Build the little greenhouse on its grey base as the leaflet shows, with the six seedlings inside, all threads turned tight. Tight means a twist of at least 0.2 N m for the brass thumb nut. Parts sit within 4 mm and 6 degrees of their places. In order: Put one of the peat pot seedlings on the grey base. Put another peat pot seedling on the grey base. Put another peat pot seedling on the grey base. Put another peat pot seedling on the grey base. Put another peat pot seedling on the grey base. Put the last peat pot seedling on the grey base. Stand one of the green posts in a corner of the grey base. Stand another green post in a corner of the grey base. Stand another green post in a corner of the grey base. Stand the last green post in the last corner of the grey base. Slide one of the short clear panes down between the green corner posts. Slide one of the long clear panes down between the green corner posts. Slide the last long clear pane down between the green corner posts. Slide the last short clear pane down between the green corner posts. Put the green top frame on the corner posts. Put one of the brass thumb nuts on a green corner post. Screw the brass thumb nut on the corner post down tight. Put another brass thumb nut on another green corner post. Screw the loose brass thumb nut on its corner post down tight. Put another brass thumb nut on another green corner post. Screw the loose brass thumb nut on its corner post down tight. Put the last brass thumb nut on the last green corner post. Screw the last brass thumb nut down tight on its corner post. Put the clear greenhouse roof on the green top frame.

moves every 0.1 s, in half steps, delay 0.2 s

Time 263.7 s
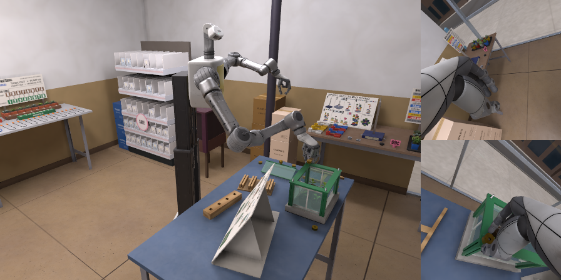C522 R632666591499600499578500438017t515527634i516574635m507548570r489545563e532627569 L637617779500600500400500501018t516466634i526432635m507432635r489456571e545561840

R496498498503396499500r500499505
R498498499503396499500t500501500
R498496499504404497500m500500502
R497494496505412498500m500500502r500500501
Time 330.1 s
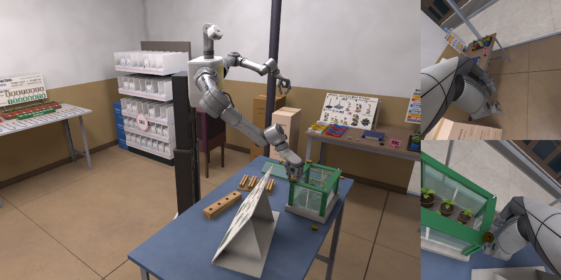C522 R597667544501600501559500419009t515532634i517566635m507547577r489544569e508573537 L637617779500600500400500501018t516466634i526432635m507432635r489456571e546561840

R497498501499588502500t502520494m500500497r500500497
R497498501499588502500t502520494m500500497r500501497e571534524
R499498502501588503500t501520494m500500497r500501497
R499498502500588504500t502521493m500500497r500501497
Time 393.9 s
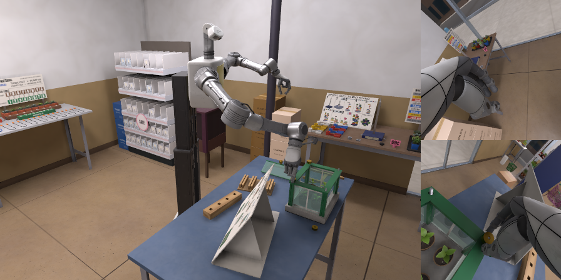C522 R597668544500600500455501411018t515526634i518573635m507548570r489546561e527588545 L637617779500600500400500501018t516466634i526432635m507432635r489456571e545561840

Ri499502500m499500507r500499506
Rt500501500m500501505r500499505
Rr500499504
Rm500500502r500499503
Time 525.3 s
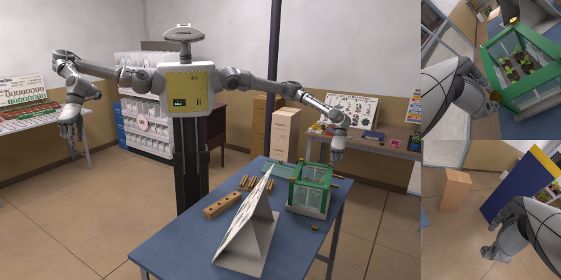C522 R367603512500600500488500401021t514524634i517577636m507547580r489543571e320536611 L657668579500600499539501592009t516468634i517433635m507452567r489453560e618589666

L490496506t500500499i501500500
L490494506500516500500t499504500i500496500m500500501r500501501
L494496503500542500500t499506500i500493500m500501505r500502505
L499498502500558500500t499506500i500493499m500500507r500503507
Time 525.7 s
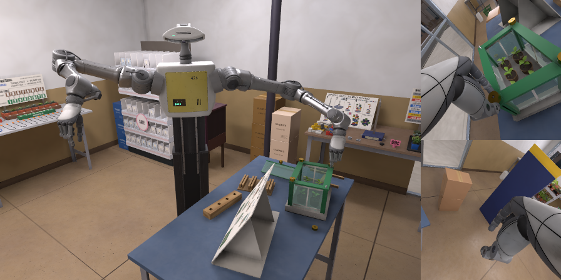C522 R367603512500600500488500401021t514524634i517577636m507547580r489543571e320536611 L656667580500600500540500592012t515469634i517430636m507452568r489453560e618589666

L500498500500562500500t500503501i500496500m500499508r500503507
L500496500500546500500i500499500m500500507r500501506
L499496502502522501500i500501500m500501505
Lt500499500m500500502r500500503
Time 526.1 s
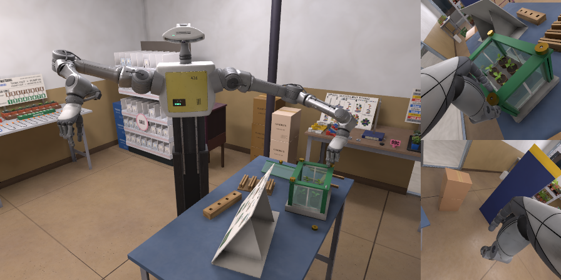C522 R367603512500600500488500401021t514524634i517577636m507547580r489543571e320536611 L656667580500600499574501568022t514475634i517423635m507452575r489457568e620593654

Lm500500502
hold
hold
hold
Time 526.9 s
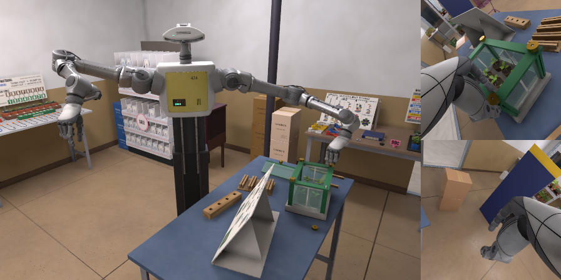C522 R367603512500600500488500401021t514524634i517577636m507547580r489543571e320536611 L656667579500600500577501564020t514474634i517424635m507453580r489457571e620593652

L500500500t501496500i500502500
L503502499t501495500i500504500
Lt501495500
Lt501495500i500504500
Lt501496500i500504500
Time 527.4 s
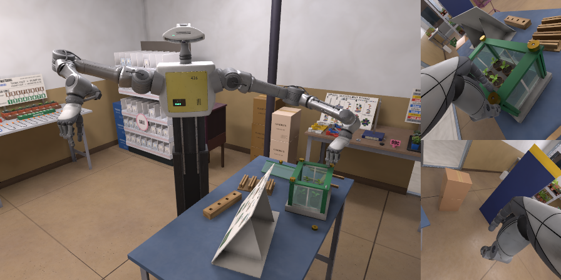C522 R367603512500600500488500401021t514524634i517577636m507547580r489543571e320536611 L656668579500600500577501564015t515470634i517426635m507453580r489457571e620594651

Lt500501500
Li500504500
Li500504500
Li500504500
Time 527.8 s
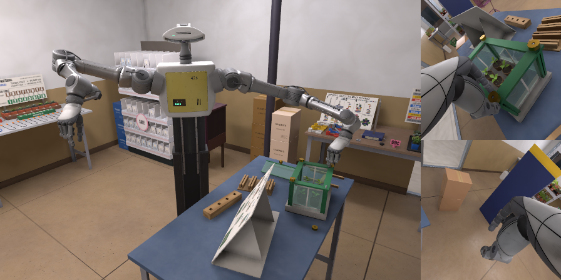C522 R367603512500600500488500401021t514524634i517577636m507547580r489543571e320536611 L656668579500600500577501564012t515469635i517430635m507453580r489457571e620594651

Lt501491498i501506498
Lt502478493i503518493m500500497r500500497
Lt504466487i505529487
L499498502t504465486i506531485m500500496r500500497
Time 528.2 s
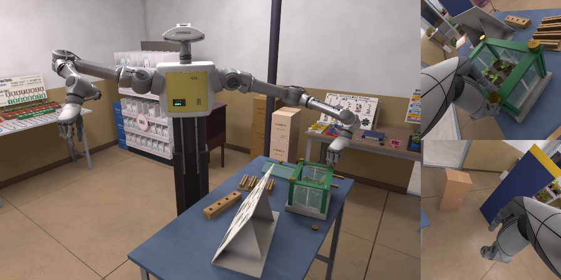C522 R367603512500600500488500401021t514524634i517577636m507547580r489543571e320536611 L656668579500600500577501564009t516468634i517433635m507452579r489457570e620594651

Lt503467486i505531485m500500497r500500497
Lt504467486m500500497r500500497
Lt504467486m500500497r500500497
Lt503467486m500500497r500499497
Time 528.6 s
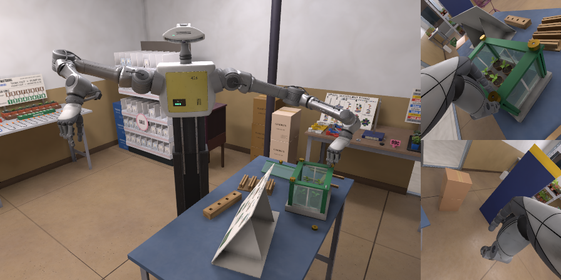C522 R367603512500600500488500401021t514524634i517577636m507547580r489543571e320536611 L656668579500600500577501564008t516467634i518433635m507452575r489457566e620594651

Lt504467486m500500497r500499497
Lt504467486m500500497r500499497
L495496504t504467486m500500497r500499497
Lt504467486m500500497
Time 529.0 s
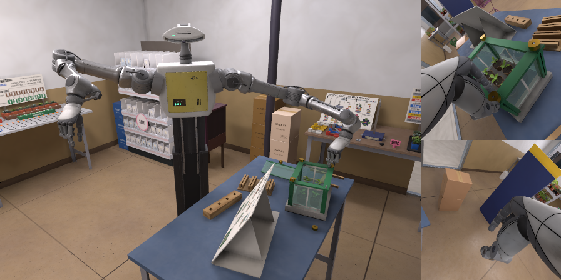C522 R367603512500600500488500401021t514524634i517577636m507547580r489543571e320536611 L656668579500600500577501564008t516466634i518433635m507452571r489456563e620594651

L496498503500502500500t504467486m500499497r500499499
Lt504467486r500498499
Lt504467486
L496498503501506498500t504467486
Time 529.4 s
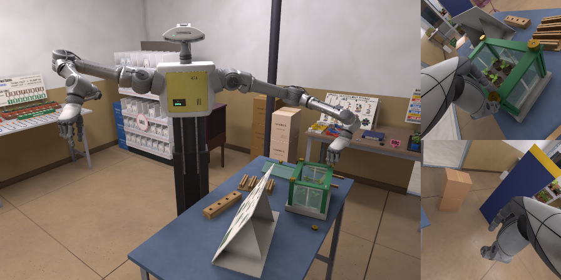C522 R367603512500600500488500401021t514524634i517577636m507547580r489543571e320536611 L656668579500600500577501564008t516467634i518433635m507451568r489454561e620594651

L496498503501516498500t504467486
L496496503500522500500t504467486
L496498503500524500500t504467486
L496498503500520500500t504467486i505532485
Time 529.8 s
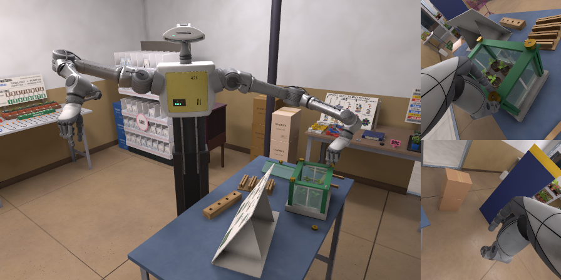C522 R367603512500600500488500401021t514524634i517577636m507547580r489543571e320536611 L656668579500600500584500554008t516466634i517433635m507451568r489453560e620594649

Lt504467486
Lt504467486
Lt504467486
Lt504467486
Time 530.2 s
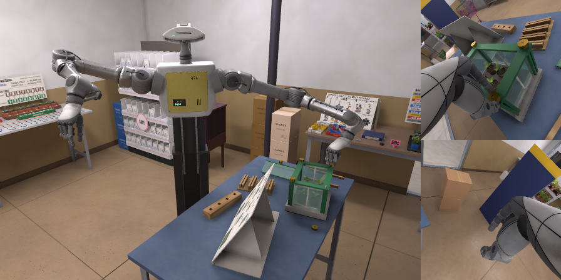C522 R367603512500600500488500401021t514524634i517577636m507547580r489543571e320536611 L656668579500600500587500549008t516466634i517433635m507451568r489453560e620595646

L496498503500506500500t504467486
L496496503500514500500t504467486
L496496503500518500500t504467486
L497498501500520500500t504467486
L497498501500516500500t504468486i506532485
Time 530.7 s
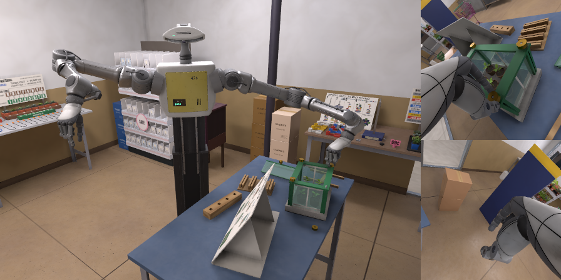C522 R367603512500600500488500401021t514524634i517577636m507547580r489543571e320536611 L656668579500600499590500543008t516466634i517433635m507451568r489453560e620595644

L496496503t504468486
Lt504468486
Lt503468486
Lt503468486
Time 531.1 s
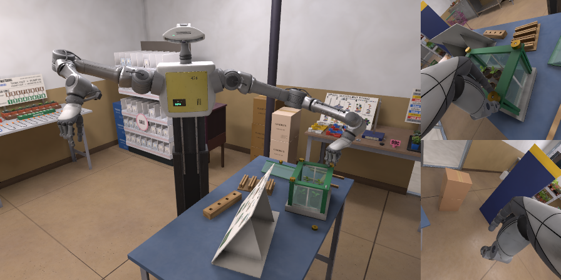C522 R367603512500600500488500401021t514524634i517577636m507547580r489543571e320536611 L656668579500600499593501537008t516466634i516432635m507451568r489453560e620595642

L496498503501508498500t503468486
L496498503501516498500t503468486
L496496503500520500500t503468487
L497496501500522500500t503468486
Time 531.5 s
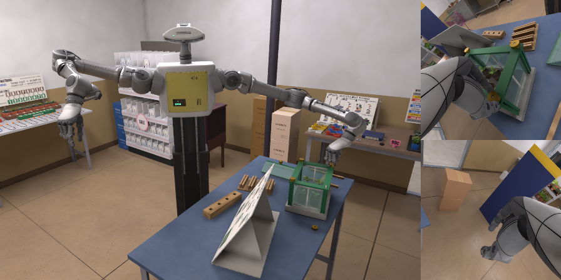C522 R367603512500600500488500401021t514524634i517577636m507547580r489543571e320536611 L656668579500600500594500533008t516466634i516432635m507451568r489453560e620595640

L497498501500518500500t503468486
Lt503468486
L496496503t503468486
Lt503468486
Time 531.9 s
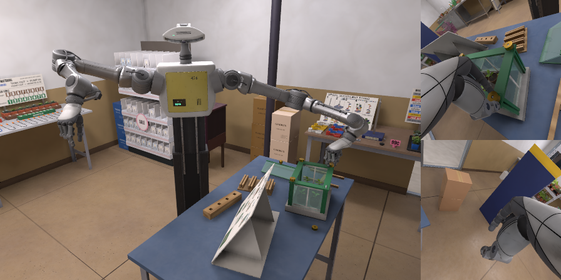C522 R367603512500600500488500401021t514524634i517577636m507547580r489543571e320536611 L656668579500600500597501523008t516466634i516432635m507451568r489453560e620596637

Lt503468486
Lt501483495i503517494
Lt500500501i500501500
Lt500501500i500499500
hold
Lt500500499
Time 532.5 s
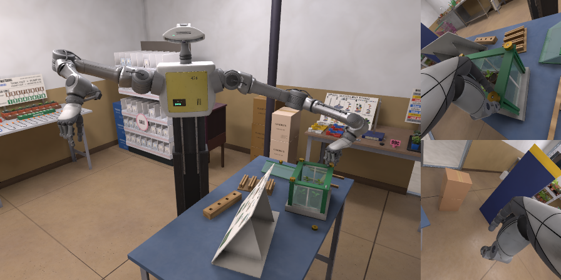C522 R367603512500600500488500401021t514524634i517577636m507547580r489543571e320536611 L656668579500600500597500523012t515469635i516431635m507451568r489453560e620596637

Li500499500
Lt499504499i500495500m500500501
Lt499507500i500491500m500500502r500502505
Lt499507500i500494500m500502508
Lt499503500i500498500m499501509r500501506
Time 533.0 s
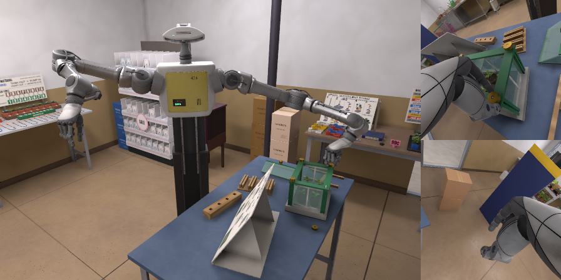C522 R367603512500600500488500401021t514524634i517577636m507547580r489543571e320536611 L656668579500600500598500522020t515474634i516424635m507451569r489454562e620596636

Lm499502508r500501506
Lt500499500m499500505r500501505
Lr500502504
Lm500499502
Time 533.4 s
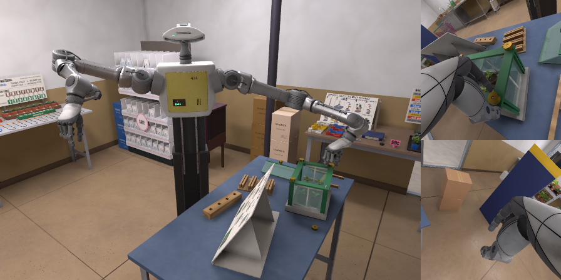C522 R367603512500600500488500401021t514524634i517577636m507547580r489543571e320536611 L656668579500600500598500522021t514476634i516423635m506454578r489456569e620596636

L499484502
L499460502r500500501
L495442497500496500500m500500501e511462517
L488438489500488500500e509458525
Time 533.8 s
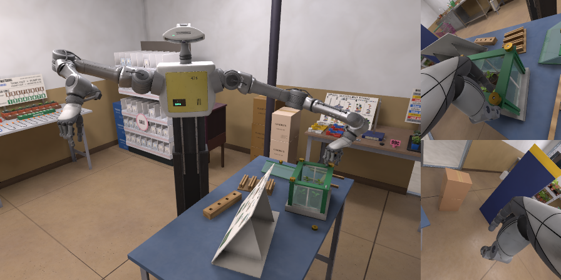C522 R367603512500600500488500401021t514524634i517577636m507547580r489543571e320536611 L656662579500600500597500522021t514475634i516423635m507453579r489457571e620594638

L479446475501474498500e507470531
L471460460499458497500e505482534
L468476449498450499500e500488534
L464488443498446499500
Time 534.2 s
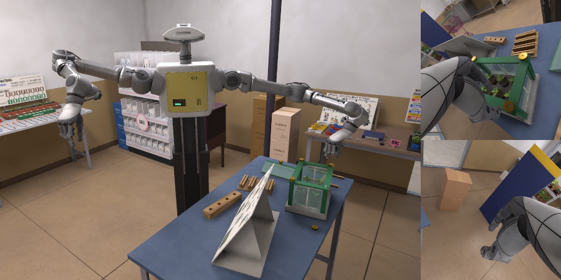C522 R367603512500600500488500401021t514524634i517577636m507547580r489543571e320536611 L653653574502600501592498540021t514475634i516423635m507453580r489457571e622587645

L463496442499442497500
L464500443499442497500
L464502443498442499500
L463504442498442499500
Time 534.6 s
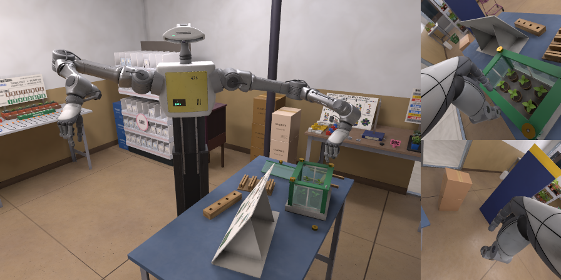C522 R367603512500600500488500401021t514524634i517577636m507547580r489543571e320536611 L644652559503600503563496577021t514475634i516423635m507453580r489457571e622584650

L463508442499442497500
L465510441499442497500
L464510440498442499500
L464510440498444499500
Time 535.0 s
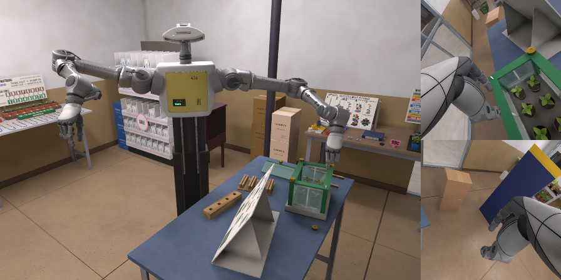C522 R367603512500600500488500401021t514524634i517577636m507547580r489543571e320536611 L637654547502600506525493597021t514475634i516423635m507453580r489457571e623582650

L464510440499444497500
L464510440499442497500
L464512440498442499500
L464516440498442499500
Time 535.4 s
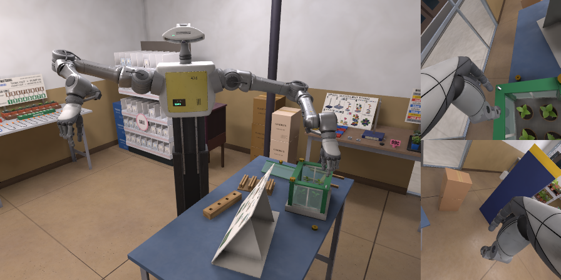C522 R367603512500600500488500401021t514524634i517577636m507547580r489543571e320536611 L629657534499600508482492598021t514475634i516423635m507453580r489457571e621590644

L465520441501442498500
L465524441501442498500
L464532439501444498500
L464544440501442498500
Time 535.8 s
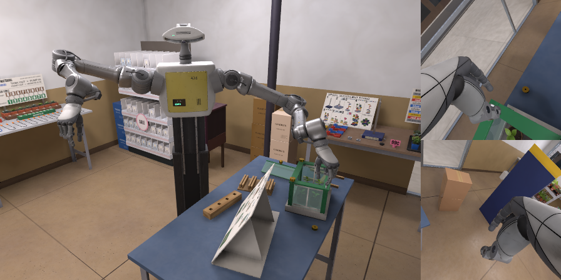C522 R367603512500600500488500401021t514524634i517577636m507547580r489543571e320536611 L621662521495600507443491581021t514475634i516423635m507453580r489457571e615607630

L466560444500446500500
L470578450500452500500
L477578466501466498500
L486566484501482498500
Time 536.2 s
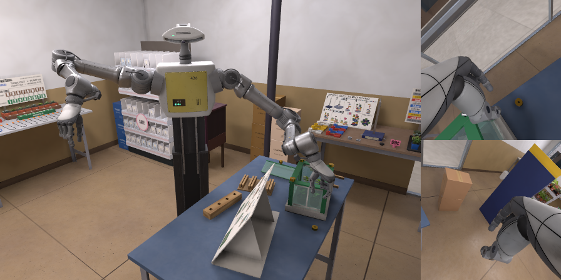C522 R366603512500600500488500401021t514524634i517577636m507547580r489543571e320536611 L615676509491599506417489555021t514475634i516423635m507453580r489457571e602622612

L496544495
L499520502
hold
L499498502500498500500
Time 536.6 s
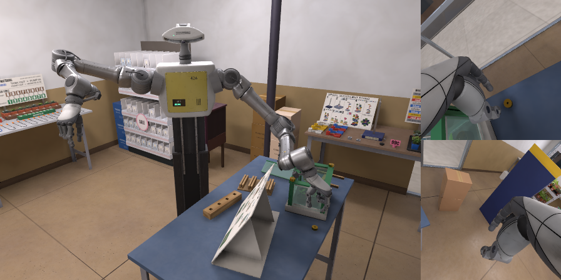C522 R366603512500600500488500401021t514524634i517577636m507547580r489543571e320535612 L614684508491599506414489550021t514475634i516423635m507453580r489457571e596627608

hold
hold
Le513482496
L500498500e531460493
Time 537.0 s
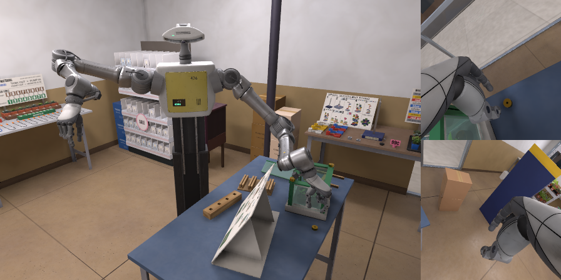C522 R366603512500600500488500401021t514524634i517577636m507547580r489543571e320535611 L613684508491599506414489550021t514475634i516423635m507453580r489457571e596627608

Le540444489
Le540436487
Le535438485
Le529440484
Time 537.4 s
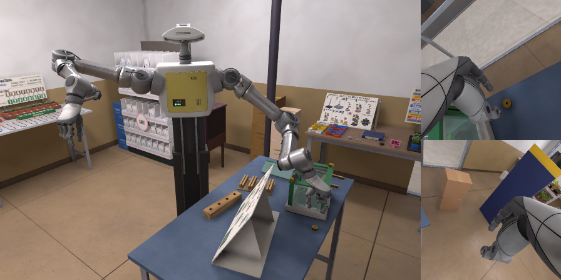C522 R366603512500600500488500401021t514524634i517577636m507547580r489543571e320535611 L613684508492599506414490550021t514475634i516423635m507453580r489457571e604616606

Le525440479
Le519444481
L502498505
hold
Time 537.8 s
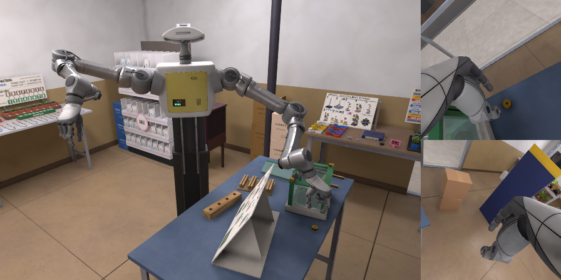C522 R366603512500600500488500401021t514524634i517577636m507547580r489543571e320536611 L613684508491599505414490550021t514475634i516423635m507453580r489457571e610604603

hold
hold
L504520500
L507542499
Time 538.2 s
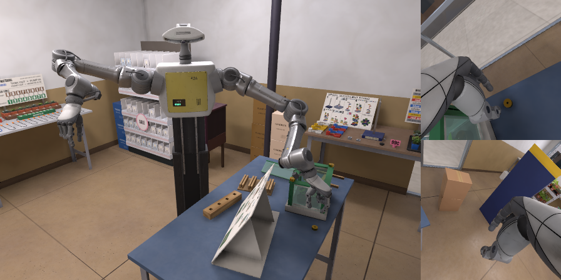C522 R366603512500600500488500401021t514524634i517577636m507547580r489543571e320536611 L614684508491599506414489550021t514475634i516423635m507453580r489457571e610603603

L507556499498498499500e478530486
L506560501498496499500e475532483
L504562502
L501562503498498499500
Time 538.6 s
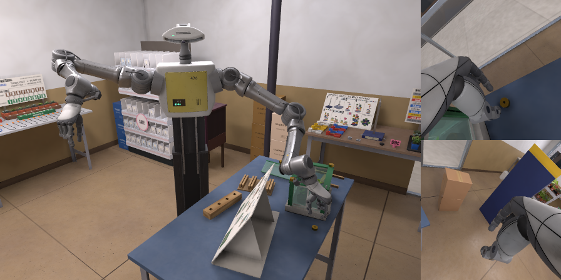C522 R366603512500600500488500401021t514524634i517577636m507547580r489543571e320535611 L615697507491599506413489548021t514475634i516423635m507453580r489457571e606608600

L501554503498498499500
L499544502
L499526502
hold
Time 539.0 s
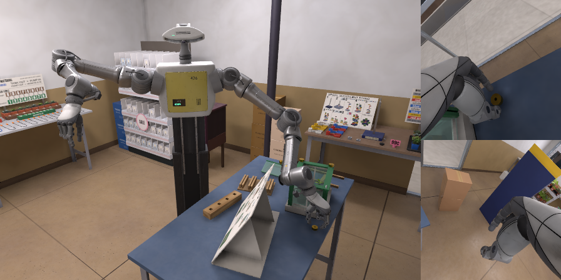C522 R366603512500600500488500401021t514524634i517577636m507547580r489543571e320535611 L615709507491599505413489547021t514475634i516424635m507453580r489457571e600616598

hold
hold
Li500501500
Lt501496500i500504500
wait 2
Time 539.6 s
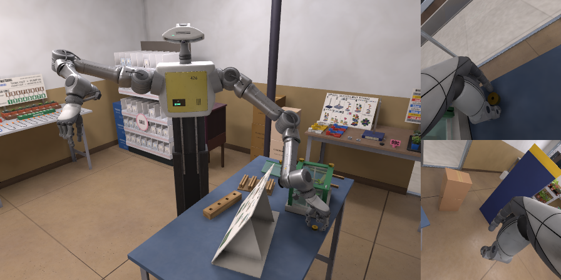C522 R366603512500600500488500401021t514524634i517577636m507547580r489543571e320535611 L616709507491600505413490547020t514475634i516424635m507453580r489457571e600616598

Lt501497500i500504500
Li500504500
Lt500497500i500505500
Lt500497501i500505500
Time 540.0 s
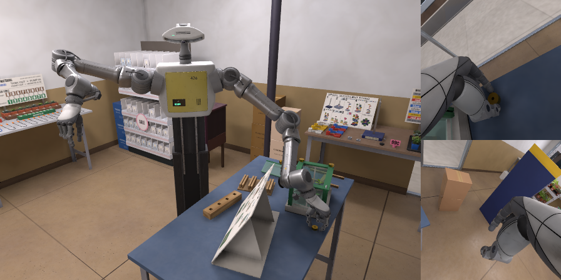C522 R366603512500600500488500401021t514524634i517577636m507547580r489543571e320535611 L616709507491600505413490547014t515471634i516427635m507453580r489457571e600616598

Li500505500
Lt500496500i500505500
Lt500498499i500502499
Lt501493498i501507498m500500499r500500499
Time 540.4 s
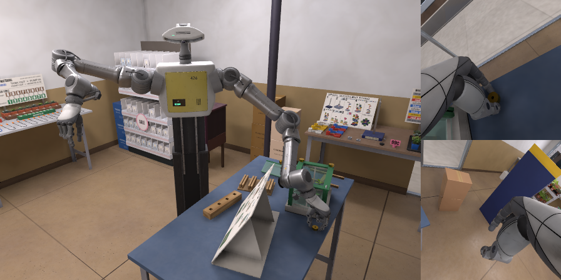C522 R366603512500600500488500401021t514524634i517577636m507547580r489543571e320535611 L616709507491600505413490547011t515469635i516431636m507453580r489457571e600616598

Lt501488496i502512496m500500496r500500497
Lt501485496i502515496
Lt501486496r500500497
Lt501487497m500500497r500500497
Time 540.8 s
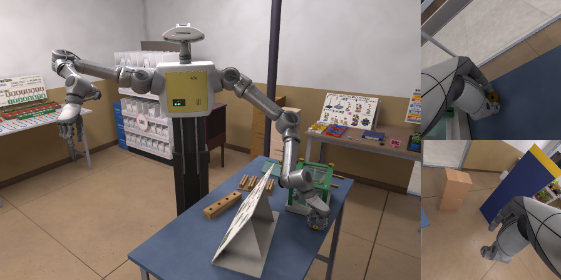C522 R366603512500600500488500401021t514524634i517577636m507547580r489543571e320535611 L616709507491600505413490547008t516467634i517431635m507453577r489457569e600616598

Lt501487496m500500497r500500497
Lt501487496m500500497r500500497
Lt501486496m500500497r500499497
L498498504t501487496m500500497r500499497
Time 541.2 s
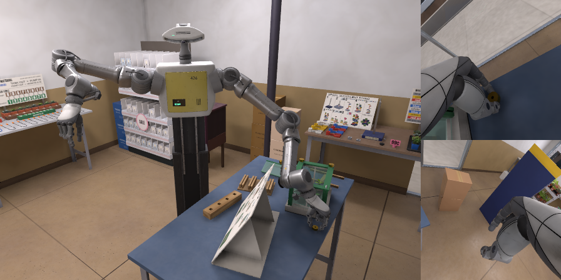C522 R366603512500600500488500401021t514524634i517577636m507547580r489543571e320535611 L616709507491600505413490547008t516467634i516432636m507453574r489457565e600616598

L498484504t501487496m500500497r500499497
L501466503t501487496m500500497r500499497
L501452503t500487496i502514495m500499497
L501442503t500487496r500499499e523466503
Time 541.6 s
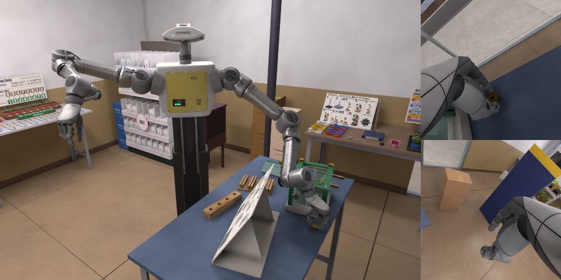C522 R366603512500600500488500401021t514524634i517577636m507547580r489543571e320535611 L615706507491600505413490547008t516467634i516432636m507453570r489455562e601615599

L499420502t500487496r500498499e529454504
L501398503502498501500t500486496m500499499e534444509
L505386507502496501500t500486496e536438514
L512382515500494500500t500486496e536434517
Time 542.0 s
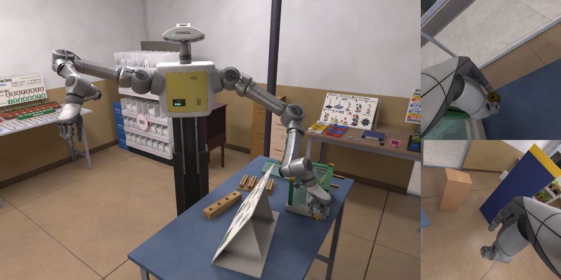C522 R366603512500600500488500401021t514524634i517577636m507547580r489543571e320535611 L616686508491600504412490546009t516467634i516432635m507451568r489453560e608605602

L526386536502486501500t500486496e537430528
L539396554502480501500t500486496e536430539
L547412565502476501500t500486496
L548428568501474503500t500486496
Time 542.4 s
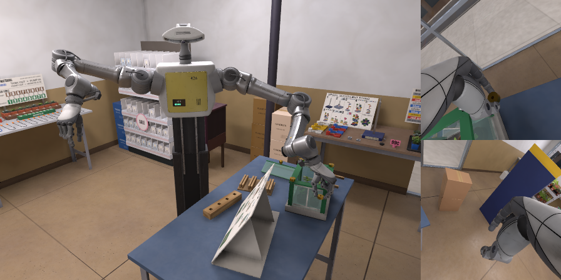C522 R366603512500600500488500401021t514524634i517577636m507547580r489543571e320535611 L622663516491600503407491536010t516467634i516432635m507451568r489453560e617590609

L543450561502476501500t500486496
L534472547502482501500t500486496
L521500529502488501500t500486496
L509520514502494501500t500486496
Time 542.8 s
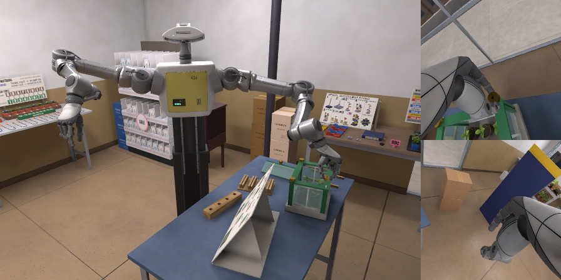C522 R366603512500600500488500401021t514524634i517577636m507547580r489543571e320535611 L630654527490600501403490521010t516467634i516432635m507451568r489453560e621580619

L503518506t500486496
Lt500486496
Lt500486496
Lt500486496
